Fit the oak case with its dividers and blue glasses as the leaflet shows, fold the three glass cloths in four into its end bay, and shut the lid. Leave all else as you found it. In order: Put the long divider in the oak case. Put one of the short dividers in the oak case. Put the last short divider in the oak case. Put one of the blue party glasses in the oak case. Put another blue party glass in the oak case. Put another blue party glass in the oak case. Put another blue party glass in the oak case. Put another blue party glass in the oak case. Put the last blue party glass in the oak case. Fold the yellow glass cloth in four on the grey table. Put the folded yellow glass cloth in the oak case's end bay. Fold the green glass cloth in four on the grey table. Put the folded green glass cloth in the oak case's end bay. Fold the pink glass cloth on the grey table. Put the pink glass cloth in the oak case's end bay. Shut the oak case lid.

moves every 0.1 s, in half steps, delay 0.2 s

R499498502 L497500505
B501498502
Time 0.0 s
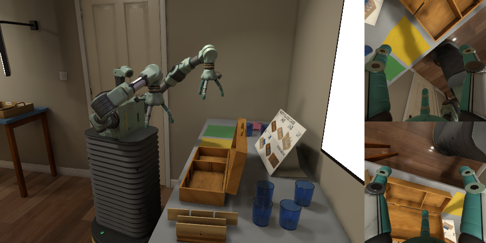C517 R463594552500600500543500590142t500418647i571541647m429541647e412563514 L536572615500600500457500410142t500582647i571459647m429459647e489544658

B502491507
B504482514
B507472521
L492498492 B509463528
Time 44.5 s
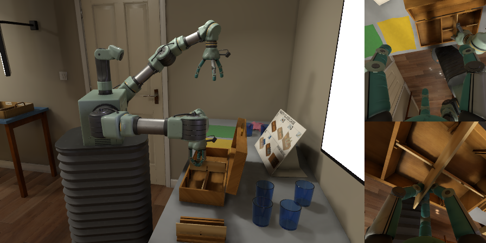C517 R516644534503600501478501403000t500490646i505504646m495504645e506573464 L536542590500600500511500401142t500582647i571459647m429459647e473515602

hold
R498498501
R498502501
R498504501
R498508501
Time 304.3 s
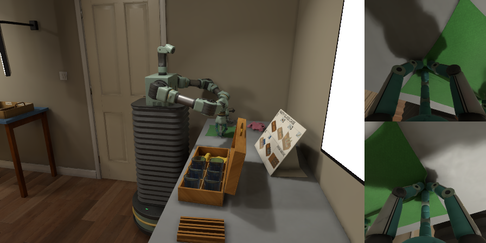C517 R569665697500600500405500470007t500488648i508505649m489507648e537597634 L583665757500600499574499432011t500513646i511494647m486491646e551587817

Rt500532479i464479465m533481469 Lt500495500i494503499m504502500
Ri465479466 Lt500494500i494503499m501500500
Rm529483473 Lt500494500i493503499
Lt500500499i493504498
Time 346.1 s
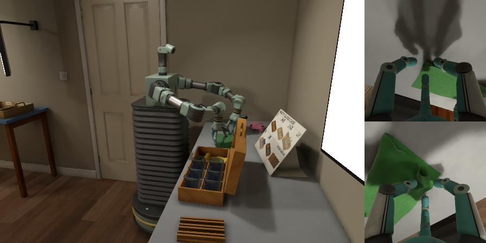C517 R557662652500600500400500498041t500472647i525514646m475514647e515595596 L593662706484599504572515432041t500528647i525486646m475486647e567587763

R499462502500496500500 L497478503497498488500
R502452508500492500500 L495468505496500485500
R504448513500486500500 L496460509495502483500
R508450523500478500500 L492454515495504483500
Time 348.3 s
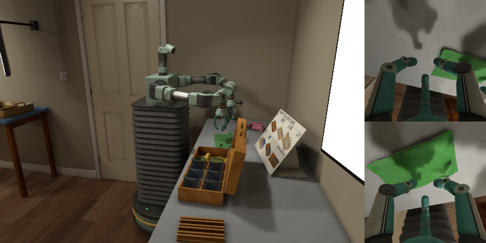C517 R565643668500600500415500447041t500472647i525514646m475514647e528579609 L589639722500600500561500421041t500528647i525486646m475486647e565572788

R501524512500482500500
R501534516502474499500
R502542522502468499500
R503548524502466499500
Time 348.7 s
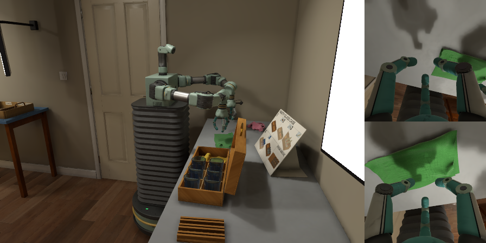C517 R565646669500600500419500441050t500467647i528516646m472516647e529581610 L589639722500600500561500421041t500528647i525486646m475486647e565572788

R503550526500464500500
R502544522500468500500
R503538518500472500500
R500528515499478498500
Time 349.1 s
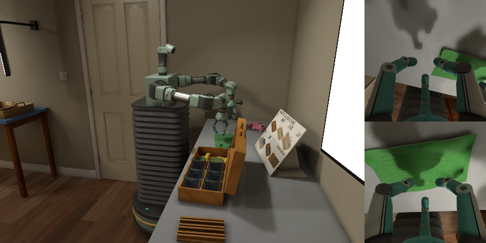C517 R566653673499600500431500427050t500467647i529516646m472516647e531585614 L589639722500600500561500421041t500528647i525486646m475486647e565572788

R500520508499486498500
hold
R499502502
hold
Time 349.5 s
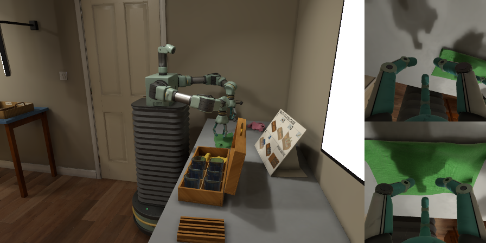C517 R567658675500600500440500420050t500467647i529516646m472516647e532587616 L589639722500600499561500421041t500528647i525486646m475486647e565572788

hold
Rm485509501
Rm483510502
Rm482510501
Rm482510499
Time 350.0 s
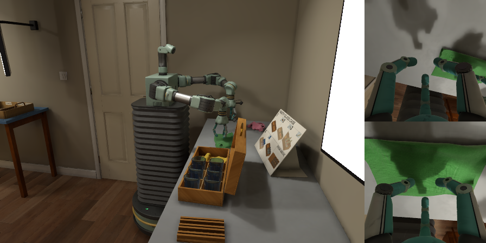C517 R567659676500600500441500419051t500467647i529516646m469517647e532587616 L589639722500600499561500421041t500528647i525486646m475486647e565572788

Rm483510498
Rm486508498
Rm490506499
hold
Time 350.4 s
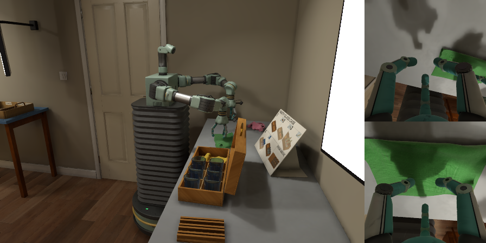C517 R567659676500600500441500419071t500467647i529516646m444532647e532587616 L589639722500600499561500421041t500528647i525486646m475486647e565572788

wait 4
R498498499
hold
hold
R498502499
R497506497
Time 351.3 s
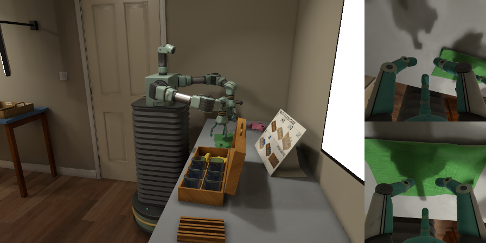C517 R567659675500600500441500419077t500467647i529516646m437536647e532587616 L589639722500600499561500421041t500528647i525486646m475486647e565572788

R497512497
R496518495e496524501
R497524497e497526503
R497526497
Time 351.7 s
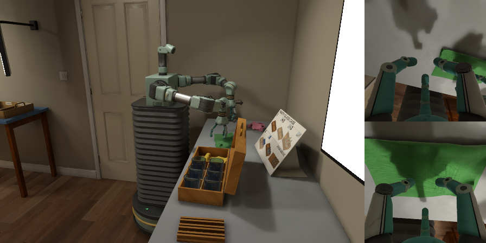C517 R567660675500600500441500419077t500467647i529516646m437536647e531587615 L589639722500600499561500421041t500528647i525486646m475486647e565572788

R499522496
R498518499
R498512499
R498508501
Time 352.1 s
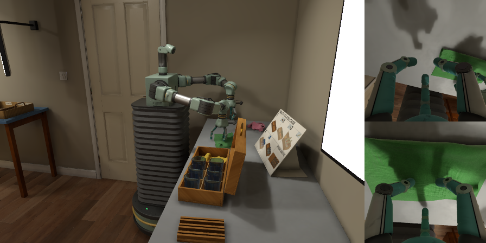C517 R567664674500600500441500419077t500467647i529516646m437536647e531591615 L589639722500600500561500421041t500528647i525486646m475486647e565572788

hold
hold
hold
Rt500514501i492495502
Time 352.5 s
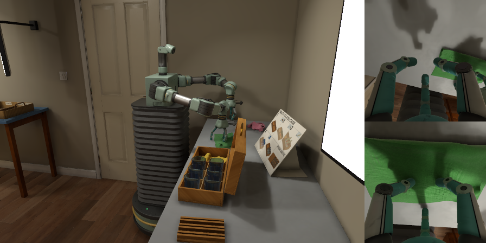C517 R567665674500600500441500419076t500467646i528516646m437536647e531592616 L589639722500600499561500421041t500528647i525486646m475486647e565572788

hold
Rt500513500i491495501
Ri491494499
hold
hold
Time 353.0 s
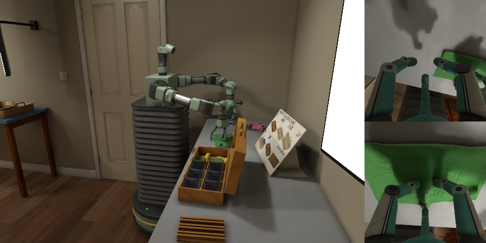C517 R567665674501600500441500419062t500481647i521512648m437536647e531592616 L589639722500600499561500421041t500528647i525486646m475486647e565572788

hold
hold
hold
Rt500518494i486492494
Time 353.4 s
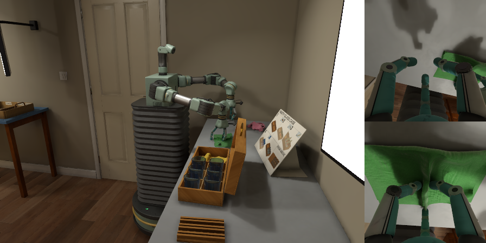C517 R567665675501600500441500419057t500482647i516509646m437536647e531592616 L589639722500600499561500421041t500528647i525486646m475486647e565572788

hold
R496502499t500517494i487493494
Ri489492494
hold
hold
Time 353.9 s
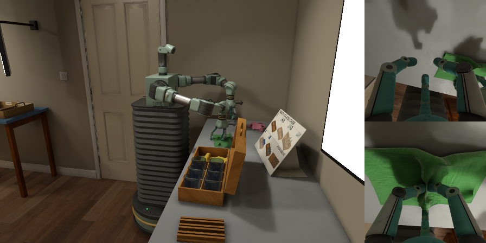C517 R567666675500600500441500419045t500494645i509508645m437536647e531592616 L589639722500600499561500421041t500528647i525486646m475486647e565572788

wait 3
R496496499
R496494499
R498488499
R498482499
R498474501
R498468501
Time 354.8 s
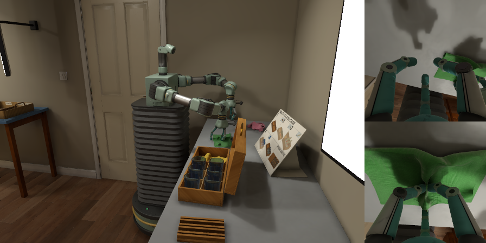C517 R567665674500600500441500419045t500494645i509508645m437536647e531592616 L589639722500600500561500421041t500528647i525486646m475486647e565572788

R498462501
R496456499501500502500
R496446499
R496438499501502502500
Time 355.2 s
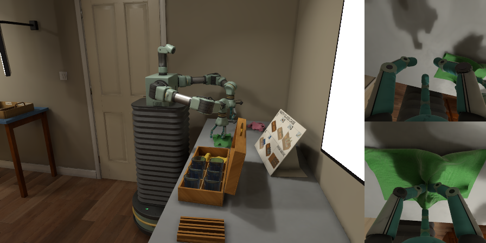C517 R567660674500600500441500419045t500494645i509508645m437536647e531589615 L589639722500600499561500421041t500528647i525486646m475486647e565572788

R496430499500504500500
R495426497
R493422496500504500500
R492422494500504500500
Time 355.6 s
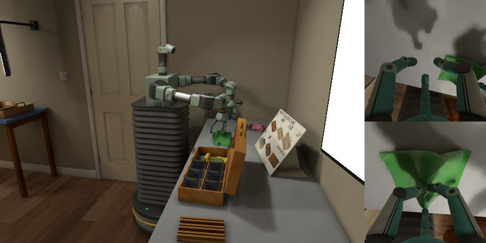C517 R566650674500600500440500420045t500494645i509508645m437536647e531582614 L589639722500600499561500421041t500528647i525486646m475486647e565572788

R490424488500504500500
R487428483500504500500
R484434471500506500500
R481438462
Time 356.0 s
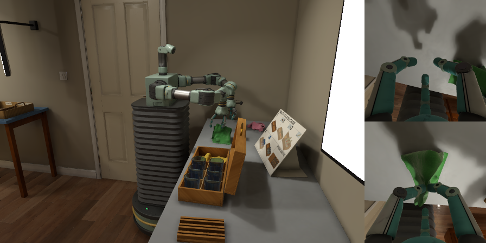C517 R565638673500600500438500422045t500494645i509508645m437536647e530574612 L589639722500600499561500421041t500528647i525486646m475486647e565572788

R480444452500506500500
R476450444
R476458438500504500500
R474468430
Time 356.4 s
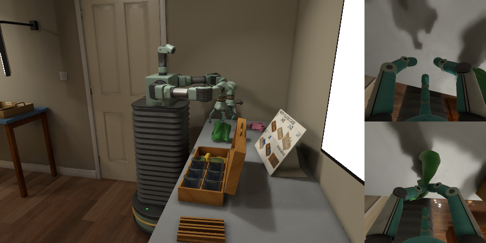C517 R563629666500600500436500423044t500494645i509508645m437536647e526568606 L589639722500600499561500421041t500528647i525486646m475486647e565572788

R472478423500504500500
R470488417
R468492416499504502500
R469494413
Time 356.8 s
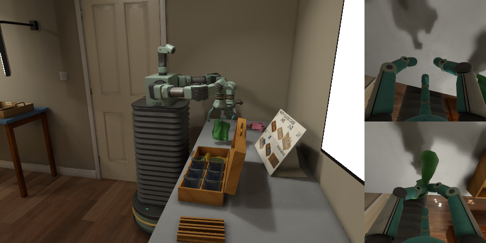C517 R559625656500600501434501424044t500494645i509508645m437536647e521566599 L589639722500600499561500421041t500528647i525486646m475486647e565572788

R469494413
R470494415500502500500
R471496421
R474494430500502500500
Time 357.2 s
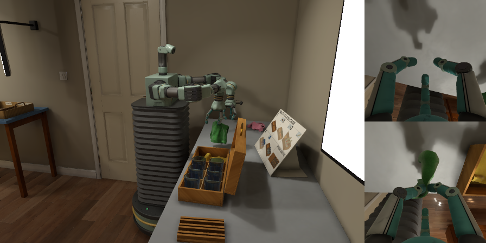C517 R554625641499600500433500425044t500494645i509508645m437536647e508565588 L589639721500600500561500421041t500528647i525486646m475486647e565572788

R478496446
R485494463498502501500 L497498503500502500500
hold
R496496493
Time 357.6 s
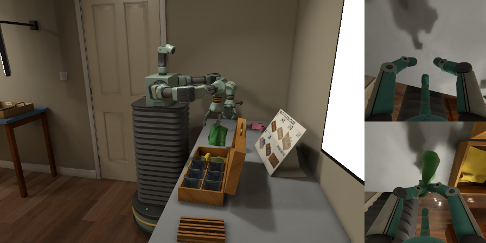C517 R550624631499600501433500426044t500494645i509508645m437536647e500565582 L589639721500600500561500421041t500528647i525486646m475486647e565572788

R498498499 L499496502500500500500
hold
hold
hold
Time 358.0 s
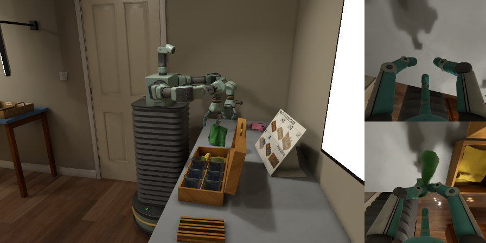C517 R550624630499600500432499426044t500494645i509508645m437536647e499564582 L589639722500600500561500420041t500528647i525486646m475486647e565572788

L498498501
hold
hold
hold
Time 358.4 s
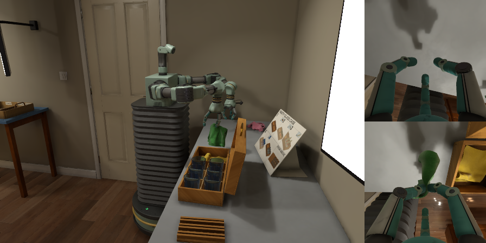C517 R550624630499600500432499426044t500494645i509508645m437536647e499564582 L589639721500600500561500421041t500528647i525486646m475486647e565572788

hold
hold
hold
hold
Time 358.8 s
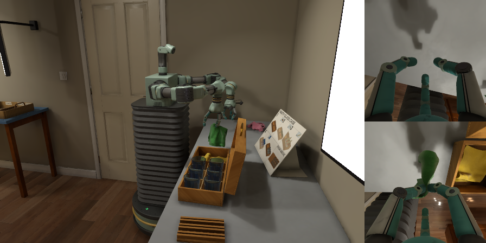C517 R550624630499600500432499426044t500494645i509508645m437536647e499564582 L589639721500600500561500421041t500528647i525486646m475486647e565572788

hold
hold
hold
hold
hold
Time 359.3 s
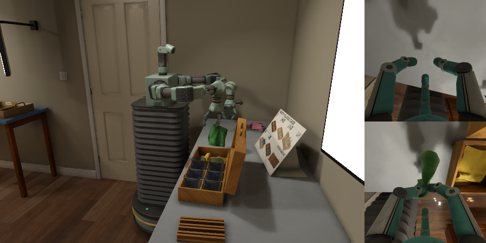C517 R550624630499600500432499426044t500494645i509508645m437536647e499564582 L589639721500600500561500421041t500528647i525486646m475486647e565572788

hold
R497500497
R495502489
R492508473501500498500
R488514458
R484522442
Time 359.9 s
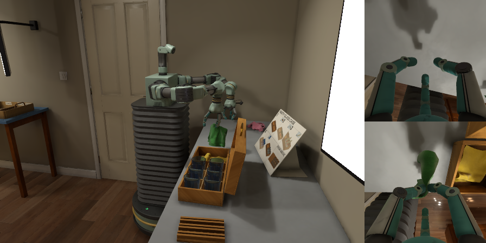C517 R550625629499600500432499426044t500494645i509508645m437536647e499564582 L589639721500600500561500421041t500528647i525486646m475486647e565572788

R483526432
R481528426
R483528426
R481528426
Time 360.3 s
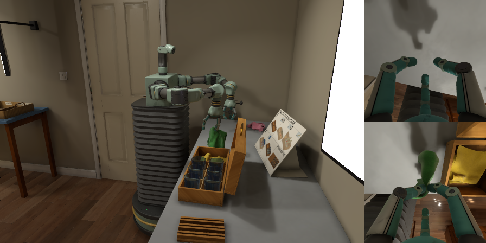C517 R548629618500600501432501426044t500494645i509508645m437536647e490567577 L589639721500600500561500421041t500528647i525486646m475486647e565572788

R482528430
R484526436498502499500
R485522440
R486520442
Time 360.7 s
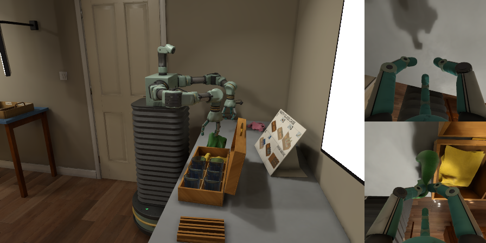C517 R545634607500600501432501426044t500494645i509508645m437536647e482570574 L589639721500600500561500421041t500528647i525486646m475486647e565572788

R484520442500500500500
R484522444
R484522444502500499500
R487520447506500498500
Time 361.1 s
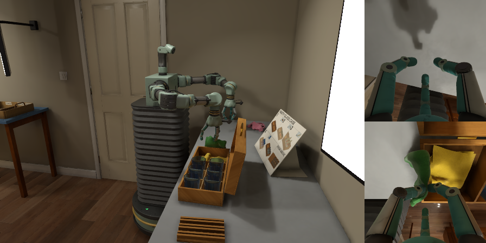C517 R543637599500600500432500427044t500494645i509508645m437536647e478571572 L589639721500600500561500421041t500528647i525486646m475486647e565572788

R487520447510500497500
R488520449513500496500
R486520452515500496500
R487520454517500495500
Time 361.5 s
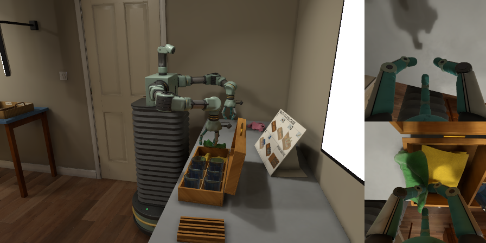C517 R541642589501600505432504427044t500494645i509508645m437536647e472573571 L589639721500600500561500421041t500528647i525486646m475486647e565572788

R487520454517500495500
R488518458517500495500
R490514463515500496500
R492510473512500497500
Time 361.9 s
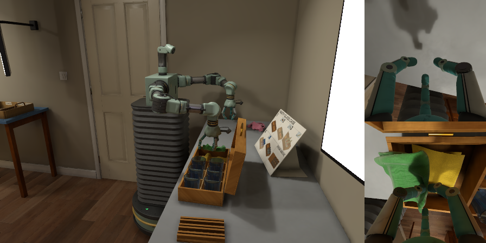C517 R539645583503599513432512427044t500494645i509508645m437536647e468575570 L589639721500600500561500421041t500528647i525486646m475486647e565572788

R495506483508500498500
hold
hold
hold
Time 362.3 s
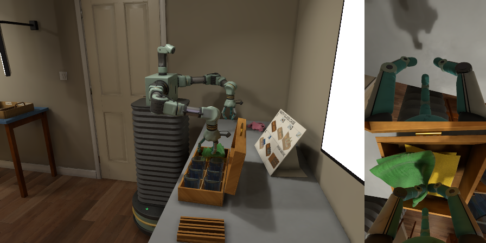C517 R538647578505598520432518428044t500494645i509508645m437536647e466576570 L589639721500600500561500421041t500528647i525486646m475486647e565572788

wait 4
R499496504
hold
R499496504502500499500
hold
hold
hold
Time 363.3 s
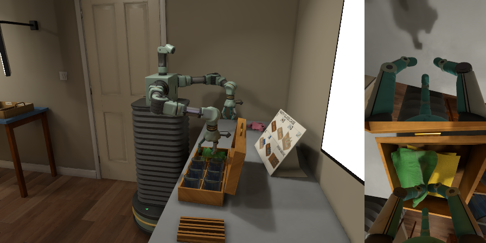C517 R539647578505598521432519429044t500494645i509508645m437536647e466576570 L589639721500600500561500421041t500528647i525486646m475486647e565572788

hold
R496496499
R495498495500498500500
R494498487501494498500
R492498479503490497500
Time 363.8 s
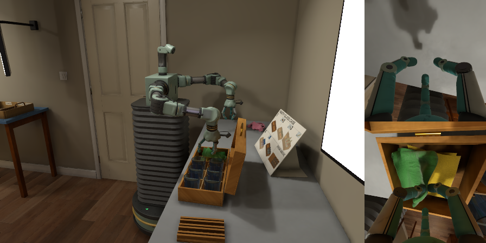C517 R538647578505598521433519429044t500494645i509508645m437536647e466576570 L589639721500600500561500421041t500528647i525486646m475486647e565572788

R492500471505488495500
R491502469505486495500
R492508471507486494500
R492512477511484495500
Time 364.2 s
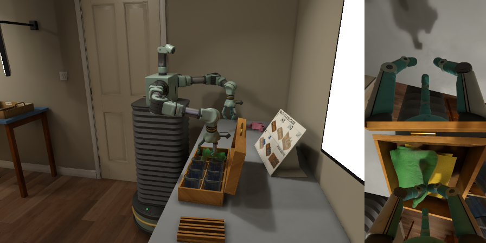C517 R538648574506597524437522425044t500494645i509508645m437536647e465577569 L589639721500600500561500421041t500528647i525486646m475486647e565572788

R494516485513486494500
R496518493512488492500
R498516499509490493500
R499510502507492496500
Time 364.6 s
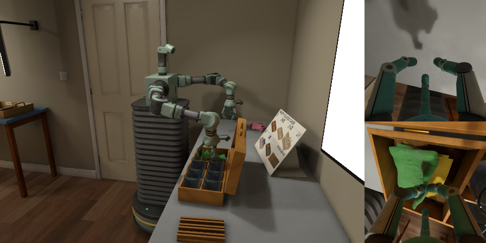C517 R537650571507595529443528422044t500494645i508508645m437536647e465577570 L589639721500600500561500421041t500528647i525486646m475486647e565572788

R499504502
hold
hold
hold
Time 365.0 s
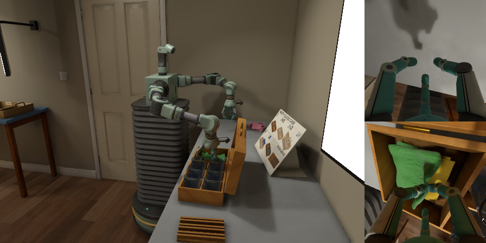C517 R537652570507594533447532421044t500494645i508508645m437536647e466579570 L589639721500600500561500421041t500528647i525486646m475486647e565572788

Rt500493501i508502502
Rt500487502
hold
hold
hold
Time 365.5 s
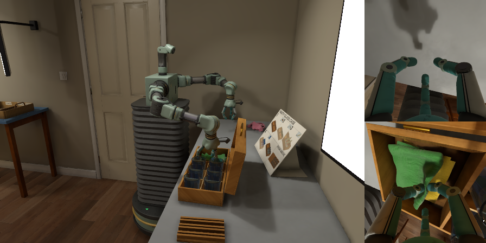C517 R537652570507594533447532421050t500489645i513508646m437536647e466579570 L589639721500600500561500421041t500528647i525486646m475486647e565572788

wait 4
R499492502
R499488502
R498480501
R498472501498502501500
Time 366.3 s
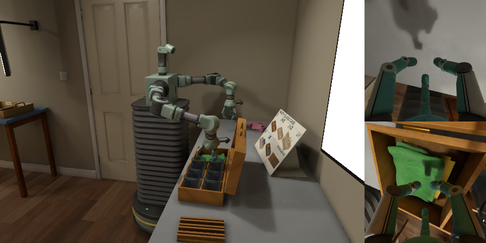C517 R537652570507594533447532421058t500481647i516510647m437536647e466579570 L589639721500600500561500421041t500528647i525486646m475486647e565572788

R498462499494504502500
R498452501488506503500
R497444505481510505500
R497440511474514510500
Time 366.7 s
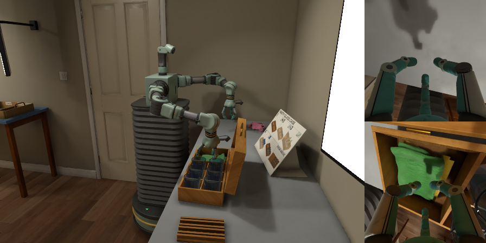C517 R537648570507594532446531422058t500481647i516510647m437536647e465577570 L589639721500600500561500421041t500528647i525486646m475486647e565572788

R496436522468516511500
R495436533466518512500
R494440539467516509500
R494446539471516506500
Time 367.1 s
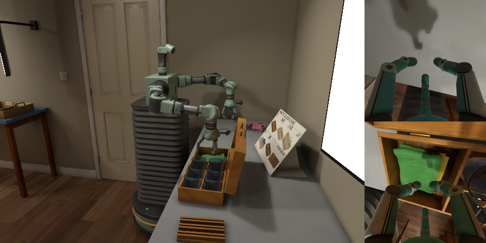C517 R536641571505598521441519422058t500481647i516510647m437536647e464574569 L589639721500600500561500421041t500528647i525486646m475486647e565572788

R495458533476512505500
R494470524485508504500
R496482516490504503500
hold
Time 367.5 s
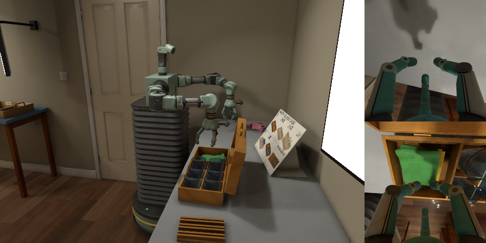C517 R536632576502600502433503426058t500481647i516510647m437536647e464571569 L589639721500600500561500421041t500528647i525486646m475486647e565572788

hold
hold
hold
L504494505499502498500
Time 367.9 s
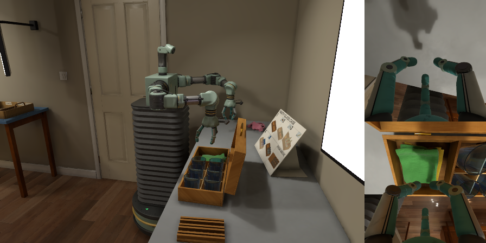C517 R535630577501600500432500427058t500481647i516510647m437536647e465570569 L589639721500600500561500421041t500528647i525486646m475486647e565572788

L513490511499504496500
L530482518499508490500
L547474526498512484500
L564464534498518478500
L576458541497522474500
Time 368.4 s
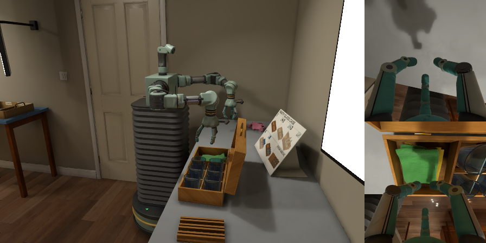C517 R535630577501600500432500427058t500481647i516510647m437536647e465570569 L591638723502600499559498419041t500528647i525486646m475486647e565571788

L585456544498524471500
L592458547498524469500
L596464546498522471500
L596474546498522471500
